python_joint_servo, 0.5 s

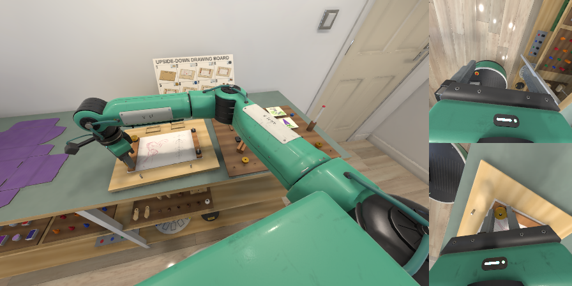R joints 90 0 -88 82 -91 92 142, 544 137 56, 0 0 -100, 86 50 0, 27. L joints 98 130 -93 128 -91 95 -103, 199 603 44, 0 -1 -100, 98 -19 0, 110. Torso joints 492. Base. Head -23 46. Camera 127 -29 485, 64 -28 -72, -39 -92 0
right.servo_j([1.566, -0.004, -1.531, 1.424, -1.580, 1.605, 2.471])
right.gripper.move(0.027)
left.servo_j([1.703, 2.270, -1.619, 2.230, -1.594, 1.663, -1.799])
left.gripper.move(0.110)
torso.move(0.492)
base.move(0.000, 0.000, 0.000)
head.move(-0.404, 0.797)

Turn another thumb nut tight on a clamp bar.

right.servo_j([1.563, -0.004, -1.526, 1.420, -1.583, 1.611, 2.678])
right.gripper.move(0.000)
left.servo_j([1.703, 2.269, -1.616, 2.231, -1.592, 1.665, -1.798])
